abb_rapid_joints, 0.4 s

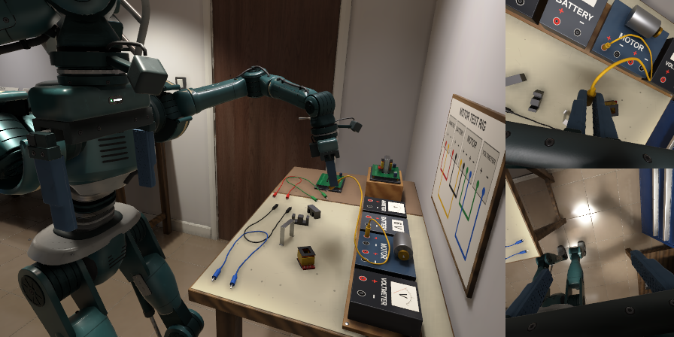R joints 136 64 -107 107 -63 108 -136, 374 -314 356, 0 0 -100, 0 -100 0, 110. L joints 112 46 -115 89 97 -69 55, 561 258 196, 25 -3 -97, 22 -97 9, 10. Torso joints 424. Base. Camera 639 -561 500, -34 88 -32, 93 36 1
T_ROB_R: MoveAbsJ [136.0,64.1,-106.8,107.3,-63.5,107.8,-135.5], vmax, fine, tool0;
T_ROB_R: g_MoveTo 110.0;
T_ROB_L: MoveAbsJ [111.7,45.7,-114.7,89.5,96.7,-69.3,54.7], vmax, fine, tool0;
T_ROB_L: g_MoveTo 10.0;
Set_torso [423.5];
Set_base [0.0,0.0,0.0];

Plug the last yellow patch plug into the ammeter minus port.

T_ROB_R: MoveAbsJ [135.9,64.1,-106.8,107.3,-63.6,107.8,-135.5], vmax, fine, tool0;
T_ROB_L: MoveAbsJ [112.2,60.0,-117.6,93.7,76.4,-50.3,46.7], vmax, fine, tool0;
T_ROB_L: g_MoveTo 0.0;
Set_base [0.0,-0.1,0.0];
